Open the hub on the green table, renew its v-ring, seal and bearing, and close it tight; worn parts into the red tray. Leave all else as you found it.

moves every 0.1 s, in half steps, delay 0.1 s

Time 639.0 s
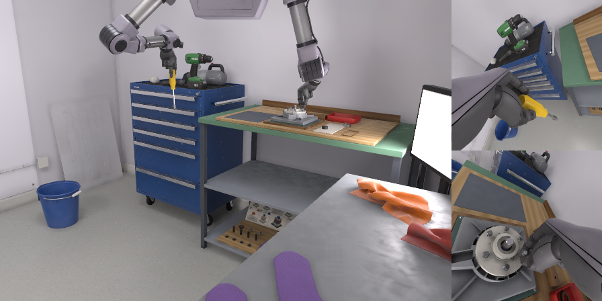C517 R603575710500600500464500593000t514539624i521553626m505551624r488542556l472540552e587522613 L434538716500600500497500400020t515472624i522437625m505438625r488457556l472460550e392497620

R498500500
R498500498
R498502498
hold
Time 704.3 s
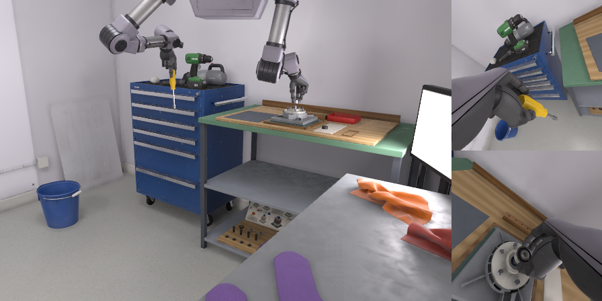C517 R592567707500600500563500578029t515525624i522570626m505568625r488542556l472539551e546524613 L434538716500600500497500400020t514472624i522437625m505437625r488457556l472460550e392497620

R500508500
R500506500
R500506500 Lt507462483
R500506498
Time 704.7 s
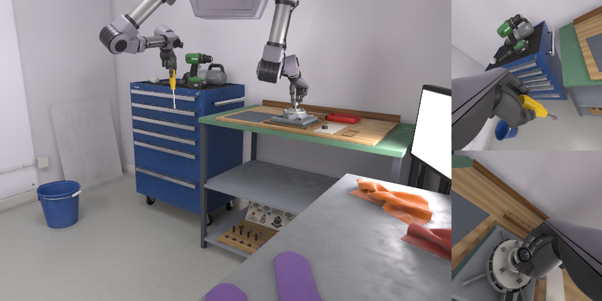C517 R592570707500600500563500578029t515525624i522569626m505568625r488542556l472539551e547524612 L434538716500600500497500400020t514472624i522437625m505437625r488457556l472460550e392497620

R500504500t506533488r500501499l500501500
R500504500
R500504500
R500504500
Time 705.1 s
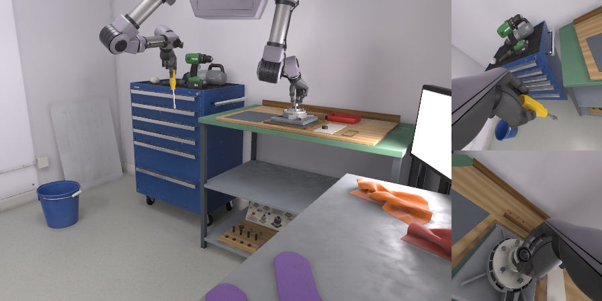C517 R593571707500600500563500578029t516524624i522569626m505568625r488543556l472540551e547524612 L434538716500600500497500400020t515472624i522437625m505437625r488457556l472460550e392497620

hold
hold
hold
R498504500
R498506500t503534487m500485494
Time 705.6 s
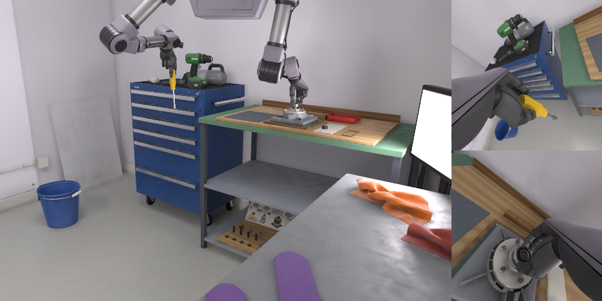C517 R593571706500600500563500578029t516524624i522570626m505568625r488543556l472540551e547524612 L434538716500600500497500400020t515472624i522437625m505437625r488457556l472460550e392497620

R500508500
R500510500
R500508500
R500506500
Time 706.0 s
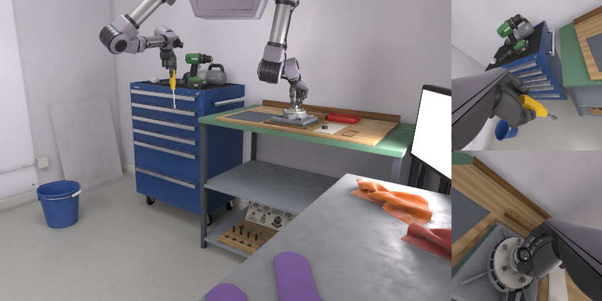C517 R593573706500600500563500578029t515524624i522569626m505568625r488543556l472540551e548524612 L434538716500600500497500400020t515472624i522437625m505437625r488457556l472460550e392497620

R500506500
R500504500
hold
hold
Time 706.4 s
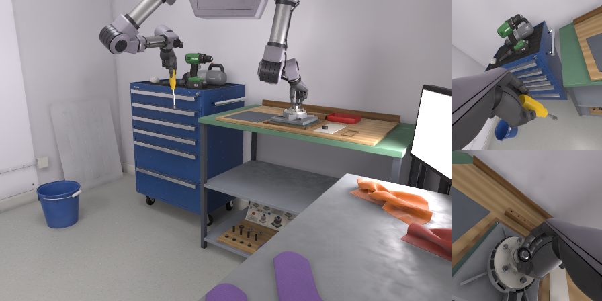C517 R593574707500600501563500578029t515524624i522569625m505568625r488543556l472540551e548524612 L434538716500600500497500400020t515472624i522437625m505437625r488457556l472460550e392497620

Rt502518495i499490497m500492497
R498500500t501500500i500499500m500499500
Rt500499500i500501500m500501500
hold
Ri500501500m500501500
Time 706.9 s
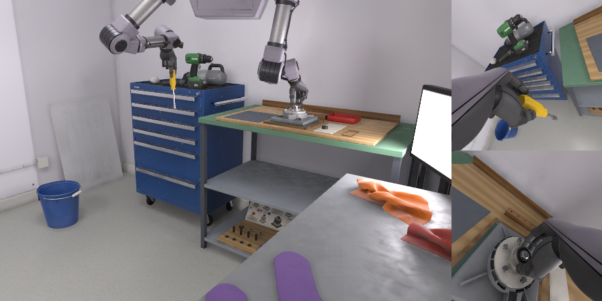C517 R593574707500600500563500578033t515522624i523571626m505569625r488543556l472540551e548524612 L434538716500600500497500400020t515472624i522437625m505437625r488457556l472460550e392497620

R500498500t500500499i500501500
R500488502t500496500i500505500m500505500
R500478502t500493500i501507500m500508500r500498504l500499504
R500482502t500495501i500505500m500506500r500499505
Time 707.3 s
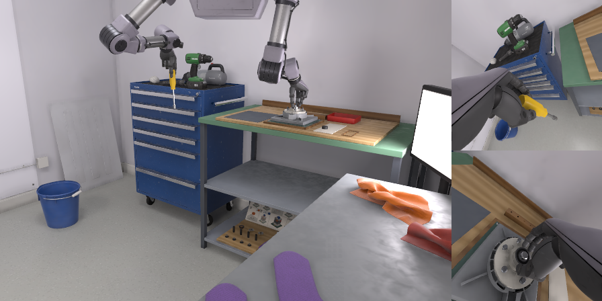C517 R593572707500600500563500578039t515520624i523574626m505573625r488543556l472540551e548524612 L434538716500600500497500400020t515472624i522437625m505437625r488457556l472460550e392497620

Rt500499500i500501500m500502500r500499505l500499505
Ri500499500m500499500r500499505l500499504
Rr500499505l500499504
Rt500502500i500498500m500498500r500499504
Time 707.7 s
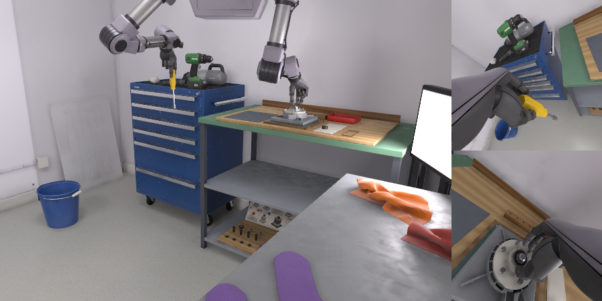C517 R593571707500600500563500578045t515517624i523577626m505577626r489541563l473538558e547524612 L434538716500600500497500400020t515472624i522437625m505437625r488457556l472460550e392497620

Rt500506500i500495500m500495500l500499501
Rt500509500i499492500m500492500
Rt500510500i499493500m500495500
Rt500503500i499494500m500494500
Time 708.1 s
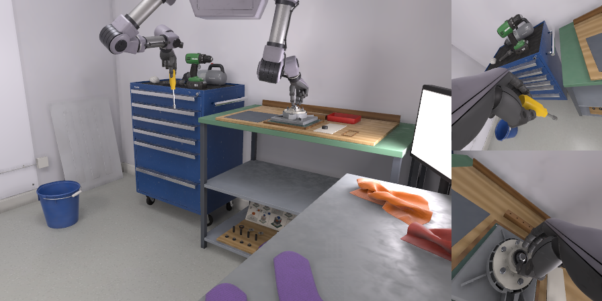C517 R593571707500600500563500578031t515524624i523570626m505570626r489540566l473537559e547524612 L434538716500600500497500400020t515472624i522437625m505437625r488457556l472460550e392497620

Rt500503500i500495500m500495500
Rt500503499i500497499m500497499
Rt501516496i499491498m500493497r500500498l500501498
Rt500501500i500499500m500499500r500500501l500500501
